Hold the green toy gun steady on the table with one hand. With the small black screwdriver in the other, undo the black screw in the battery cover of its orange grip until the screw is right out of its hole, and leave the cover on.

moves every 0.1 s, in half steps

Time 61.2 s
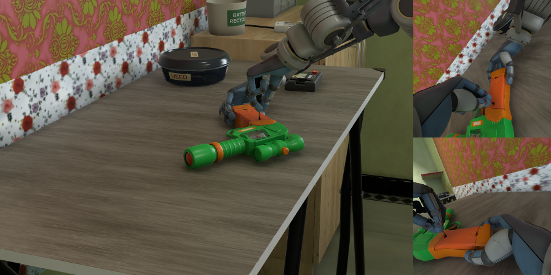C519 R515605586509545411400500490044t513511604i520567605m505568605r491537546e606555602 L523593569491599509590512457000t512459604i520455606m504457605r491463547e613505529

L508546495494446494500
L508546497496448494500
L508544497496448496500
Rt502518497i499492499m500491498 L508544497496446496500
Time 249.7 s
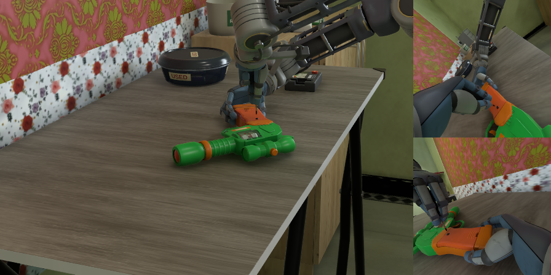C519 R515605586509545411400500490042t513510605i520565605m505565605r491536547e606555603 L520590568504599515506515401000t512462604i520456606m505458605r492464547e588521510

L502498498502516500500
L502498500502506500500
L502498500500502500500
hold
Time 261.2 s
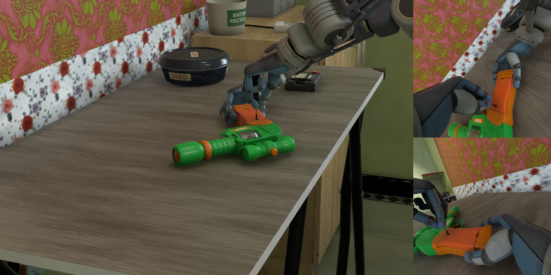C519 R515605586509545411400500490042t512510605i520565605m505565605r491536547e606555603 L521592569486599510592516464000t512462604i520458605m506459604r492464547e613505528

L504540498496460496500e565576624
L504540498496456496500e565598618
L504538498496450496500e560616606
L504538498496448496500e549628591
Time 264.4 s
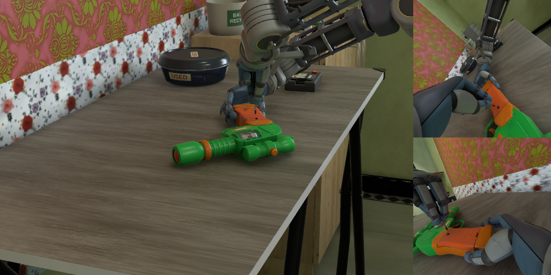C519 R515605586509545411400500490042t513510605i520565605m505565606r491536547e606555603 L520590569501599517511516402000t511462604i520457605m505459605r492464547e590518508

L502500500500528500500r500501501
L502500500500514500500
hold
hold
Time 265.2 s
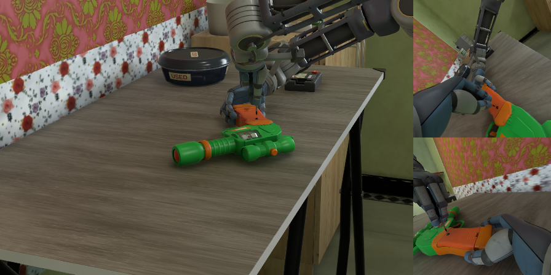C519 R515605586509545411400500490042t513510605i520565605m505565605r491536547e606555603 L520590568506598516498516401000t511463604i520458605m505459605r492465548e586524508

L502504498500500498500
L502504498
L502506500
hold
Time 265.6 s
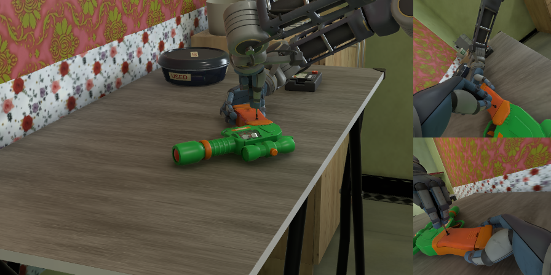C519 R515605586509545411400500490042t512510605i520565605m505565606r491536547e606555603 L520592568507598516498516401000t512463604i520458605m505459605r492465548e585525508

L502502498
Lt501492497m500504497
Lt501491497i498506498r500499499
Lt501490497m500505497
L504508498
L504514498i498507497
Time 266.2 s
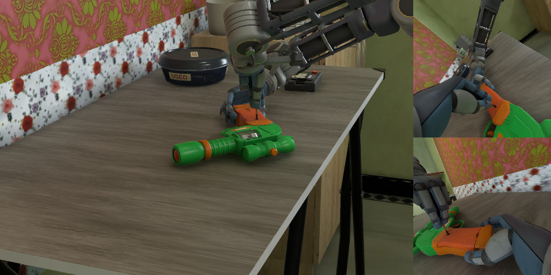C519 R515605586509545411400500490042t512510605i520565605m505565605r491536547e606555603 L520592568507598516498517401000t511462604i520457606m505459604r492464547e585525508

L504522498498500500500
L506530496496496498500
L506534498496478498500t503490496i499505498m500503498
L508536497496460498500
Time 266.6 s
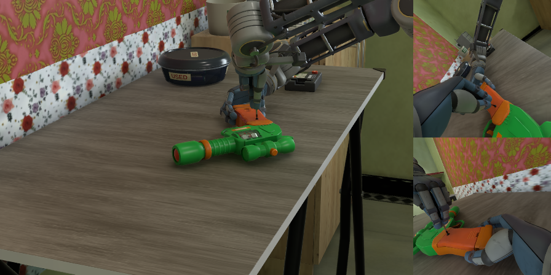C519 R515605586509545411400500490042t512510605i520565605m505565606r491536547e606555603 L520592568505598517505516401000t511462605i520458605m505459604r492464547e587522508

L510536497496450498500e527460512
L510536497496448498500e529464514
L508536497498448496500e527472514
L508536499498448496500e523478514
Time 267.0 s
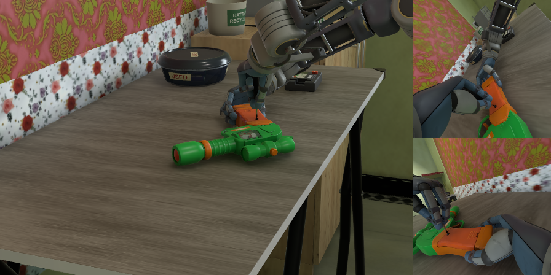C519 R515605586509545411400500490042t512510605i520565605m505565606r491536547e606555603 L520592569499598518541516410000t512462604i520458605m505459604r492464547e595511510

L510536499496448498500e523482516
L510536499496450498500
L508536497496468496500
hold
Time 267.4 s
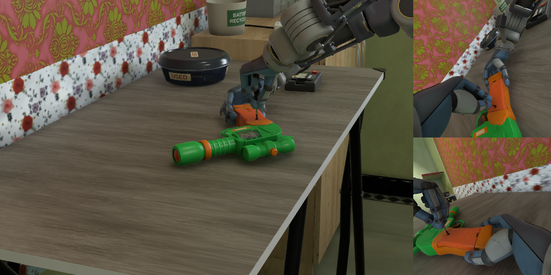C519 R515605586509545411400500490042t512510605i520565605m505565606r491536547e606555603 L521592569494599516568516428000t511462604i520459605m505459604r492464547e601506512

hold
hold
L506536498498478496500
L508536497498456496500
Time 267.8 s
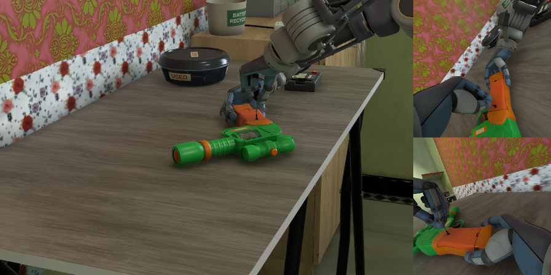C519 R515605586509545411400500490042t512510605i520565605m505565606r491536547e606555603 L520592569493599516570516430000t512462604i520459605m505459604r492464547e602505513

L508538499496448498500
L506540500496446496500
L506540500496452496500
L506540500496458496500
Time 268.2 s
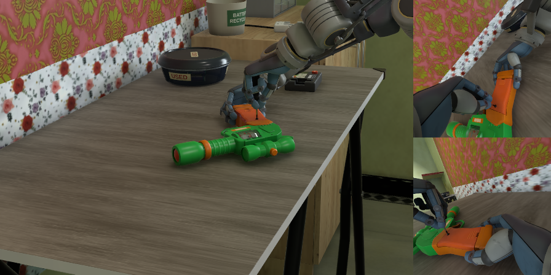C519 R515605586509545411400500490042t512510605i520565605m505565606r491536547e606555603 L521592569488599512592516464000t512462604i520458605m505459604r492464547e613506528

R502498500 L504540498498458496500e560572616
L504540500496456496500e562594614
L504540500496452496500e560616608
L504538500496448496500
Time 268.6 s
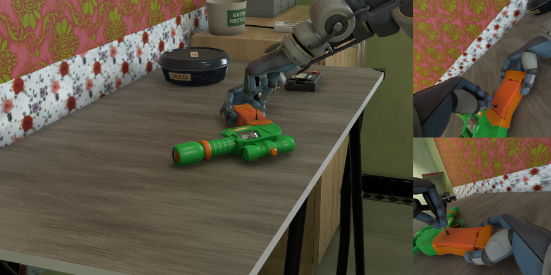C519 R515605586509545411400500490042t512510605i520565605m505565606r491536547e606555603 L520592569485599507599515496000t512463604i520459605m505460604r492464547e628521551

L506538500496452498500
L506536498496470498500
hold
Rt502515498m499491497
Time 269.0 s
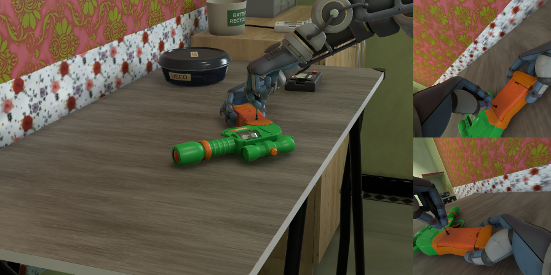C519 R515605586509545411400500490042t512510605i520565605m505565606r491536547e606555603 L520592570484599503597516518000t511463604i520459605m505460604r492464547e633536560

hold
L504534496
L504522498500498498500
Rt502517498 L502512498500498500500
Rm500490498 L500504498500498502500
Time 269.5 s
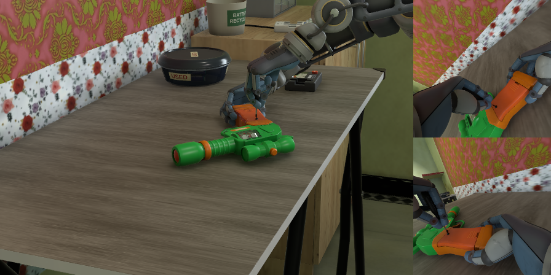C519 R515605586509545411401500490042t513510605i520565605m504565605r491536547e606555603 L520592570483599503597516518000t512463604i520458605m505459604r492464547e633536560

Rt501518498 L502496500
L502490500
L500486498500506500500t502492497
L500490496502526500500t501494498i498504499m500503499
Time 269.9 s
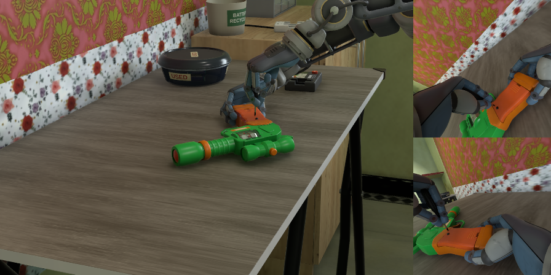C519 R515605586509545411400500490042t512510605i520565605m504565605r491536547e606555603 L520590570483599503597516517000t512462604i520458605m505458605r492464547e633535560

Rt501516498m500491498 L502494496502546500500r500501501
L504496496500550500500m499504498
R500498498 L502498496500546500500e441408410
Rt501515498i500492499 L502498498500544500500t502492497i498507497
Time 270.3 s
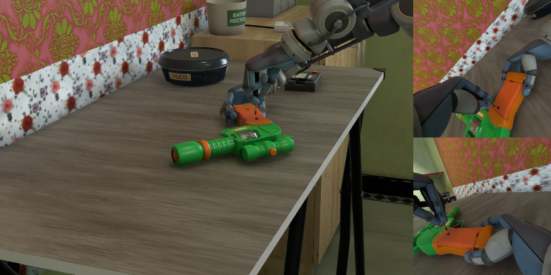C519 R515605586509545411400500490042t512510605i520565605m504565605r491536547e606555603 L520590569485599509597516484000t511463604i520456606m505459605r492464548e624513544

R502498498m500492498 L502498498500544500500e428442395
L502498498500548500500t502491497e428460393
Ri499493499 L504498500500554500500t502490497i499506498m500504498r500499499
L502496500500556502500
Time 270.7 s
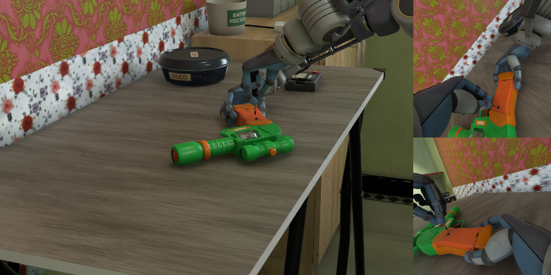C519 R515605586509545411400500490042t512510605i520564605m504565605r491536547e606555603 L520590569489599513585516451000t511462604i520457605m504459605r492464548e609503521

L500498500502560500500
R502498500 L500500498500576500500t502492497
L500500496500586500500t502493497
L500500496500584500500
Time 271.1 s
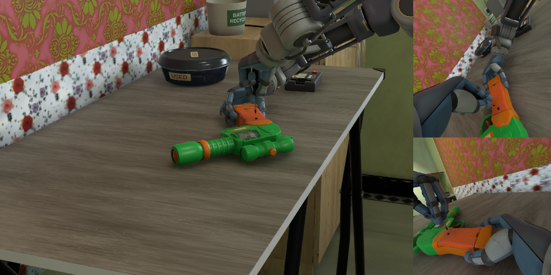C519 R515605586509545411400500490042t512510605i520564605m504565605r491536547e606555603 L520589569497598518547517413000t512462604i521457606m505459605r492464547e598509512

L500500496500574498500t502491497
L500500496500558498500t501493498i498505498m500503498
L502500498500542500500
L502500500502526500500r500501501
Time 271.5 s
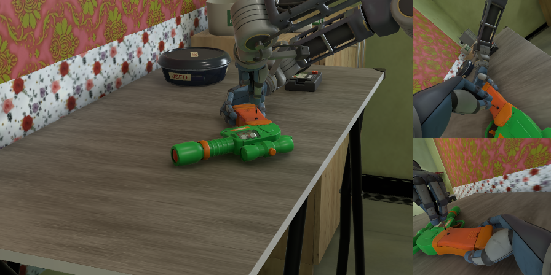C519 R515605586509545411400500490042t512510605i520564605m504565605r491536547e606555603 L520590568505599516504516401000t511463605i521458605m505459605r492464547e588522510

Rt500516498 L502500500502512498500
L502498498500504500500
R502498498
L502498500500500500500
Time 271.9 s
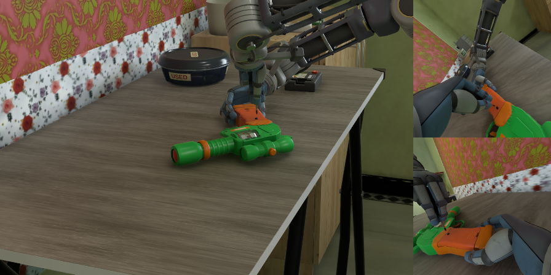C519 R515605586509545411400500490042t512510605i520564605m504565605r491536547e606555603 L520590568506598516498517401000t511463605i521458605m505459605r492465548e586524509

hold
hold
L502502500
L500504500
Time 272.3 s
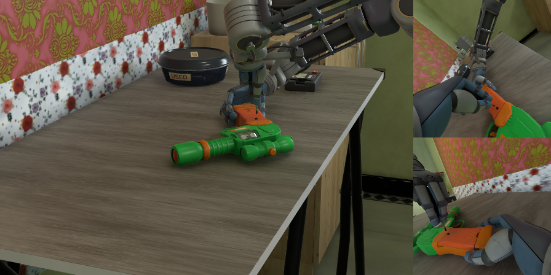C519 R515605586509545411400500490042t512510605i520564605m504565605r491536547e606555603 L520590568507598516498517401000t511463605i521458605m505459605r492465548e586524510

L500504498
L502504498
L502504498
L502506500
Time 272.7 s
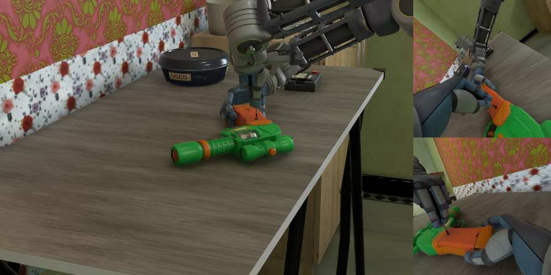C519 R515605586509545411400500490042t512510605i520564605m504565605r491536547e606555603 L520591568507598516498517401000t511463605i521458605m505459605r492465548e586525510

hold
hold
L502506498498500502500t502491497i498506498m500504498
L504512496t502490496r500499499
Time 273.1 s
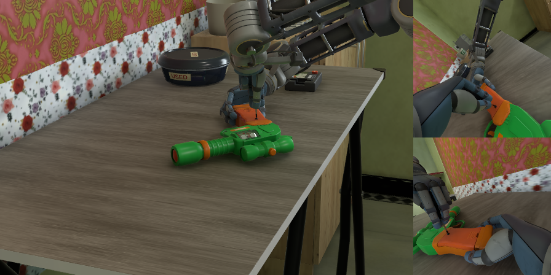C519 R515605586509545411400500490042t512510605i520564605m504565605r491536547e606555603 L520592568506599516498516401000t512463605i521457606m505459605r492465548e586525510

L506520496i497507497
L504528496498496498500
L506532498498478498500i498506498e511488509
L508536497496458498500e523466512
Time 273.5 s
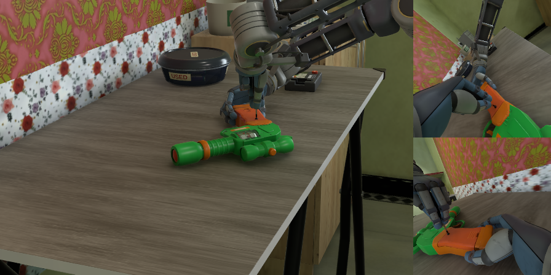C519 R515605586509545411400500490042t512510605i520564605m504565605r491536547e606555603 L520592569503598518509517402000t511463604i520458606m505459605r492464547e588522510

L508536497496450498500e529460512
L508536497496448498500
L508536497496448498500
L508536497496448496500
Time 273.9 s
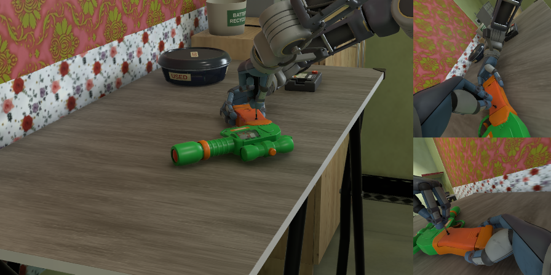C519 R515605586509545411400500490042t512510605i520564605m504565605r491536547e606555603 L520592569497598517545517412000t512463604i521458606m505459604r492464547e596511511

L508536497496446496500
L508536497496450498500
L508536495496470498500
L506536496496488496500
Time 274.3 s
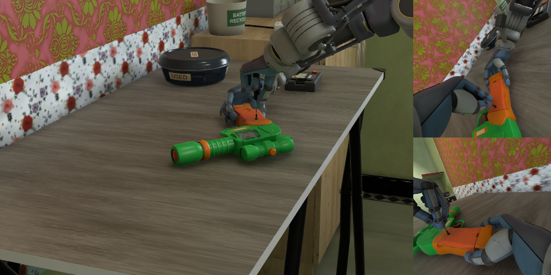C519 R515605586509545411400500490042t512510605i520564605m504565605r491536547e606555603 L520592569492598515568517428000t512463604i521458606m505459604r492464547e601506514

hold
hold
hold
Le481516493
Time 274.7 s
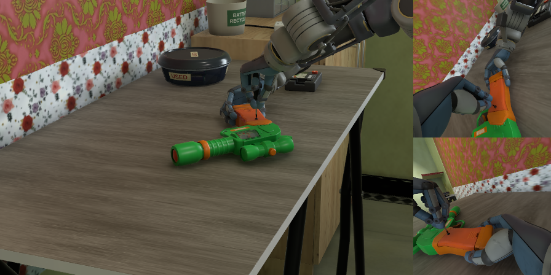C519 R515605586509545411400500490042t512510605i520564605m504565605r491536547e606555603 L520592569492599515568516429000t512463604i521458606m505459604r492464547e602506514

Le477514482
Le474516476
Le474516476
L506536496498494496500
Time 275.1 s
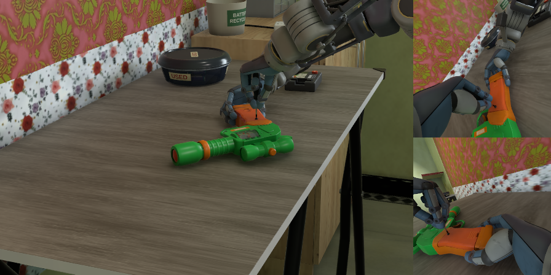C519 R515605586509545411400500490042t512510605i520564605m504565605r491536547e606555603 L520592569492599515568516429000t512463604i521458606m505459604r492464547e599506509

L506536496498474496500e492508499
L506536498498456496500e508504524
L506538498496452496500e524508556
L506540498496456496500e540516587
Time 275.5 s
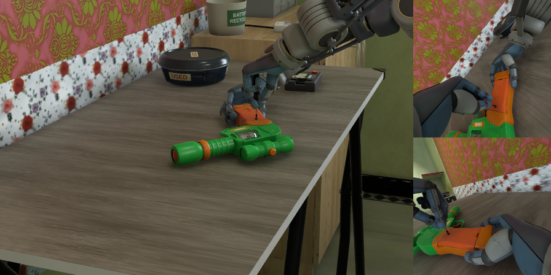C519 R515605586509545411400500490042t512510605i520564605m504565605r491536547e606555603 L520592569488599512586516452000t512463604i521458606m505459604r492464547e604504515

L506540496496460496500e554530608
L506540496496462496500e561546618
L504540498496462496500e560564616
L504540498496460496500e562584616
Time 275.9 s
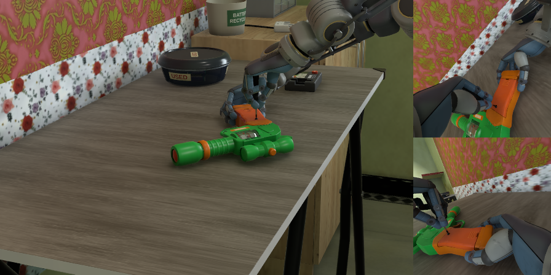C519 R515605586509545411400500490042t512510605i520564605m504565605r491536547e606555603 L520592569486599509596516475000t512463604i521458606m505460604r492464547e619509537

L504540496496456496500e564608614
L504538498496452498500e557626602
L506536498496448498500e542630581
L506536498496458498500e526604552
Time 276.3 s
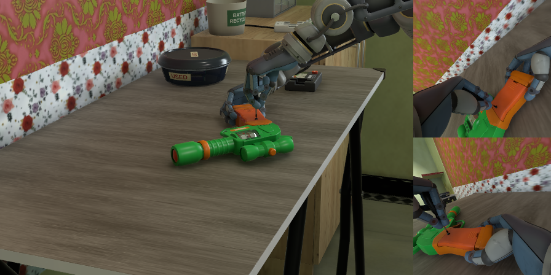C519 R515605586509545411400500490042t512510605i520564605m504565605r491536547e606555603 L520592570483599503598516512000t512464605i521458605m505460604r492464547e632531557

L506536496496478498500e504558524
L506536494498492496500e497528508
L504536494
hold
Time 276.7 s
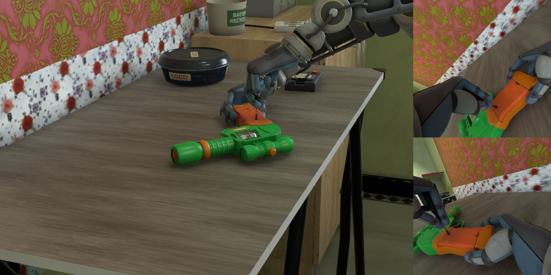C519 R515605586509545411400500490042t512510605i520565605m504565605r491536547e606555603 L520592570483599502597516518000t512464605i521458605m505460604r492464547e633536560

L504530496
L504516496498498498500
L502508496500498500500
L500500498500500502500
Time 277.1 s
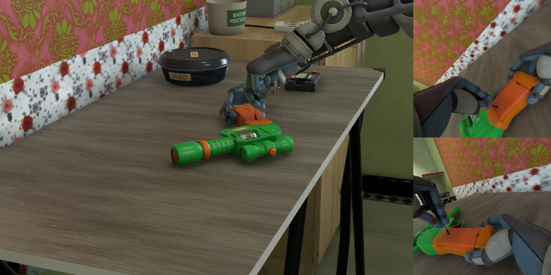C519 R515605586509545411400500490042t512510605i520564605m504565605r491536547e606555603 L520592569483599502597516519000t512463604i521458606m505460604r492464547e633536560

L502494500500500502500
L502488500
L502486500500512500500t502492498i498504499m500502499
L502490498500536500500
